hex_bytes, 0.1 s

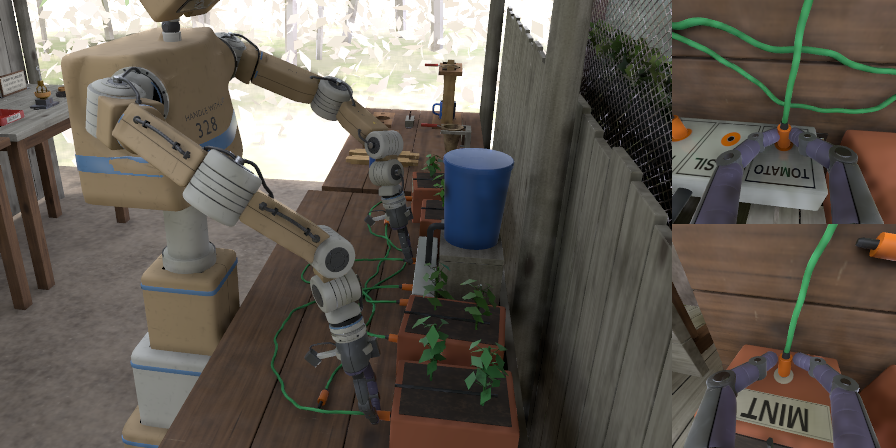R 67 753 867, 29 94 -20, 15 16 98, 17, tips 0 -15 145, 0 18 146. L 192 763 1465, 28 95 -13, 11 10 99, 8, tips 0 13 145, 0 -12 146. Base. Camera 809, 0 41 91, 100 0 0

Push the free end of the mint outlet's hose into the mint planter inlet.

8288067FA800800800D738007E1800800800800800800800800800800FFF8007F37E78008197DA800800800
